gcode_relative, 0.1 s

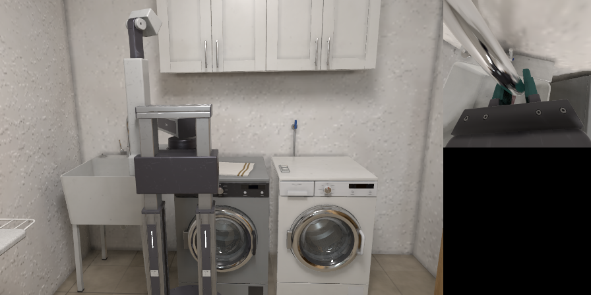R 850 436 1116, 73 22 -64, 33 -94 6, 24. Base. Camera -1511 -242 1461, 98 3 -21, 3 -100 -2

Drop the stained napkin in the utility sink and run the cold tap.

G91 G1 X-7.0 Y7.5 Z0.0 A0.1 B0.0 C-1.3 S21.2
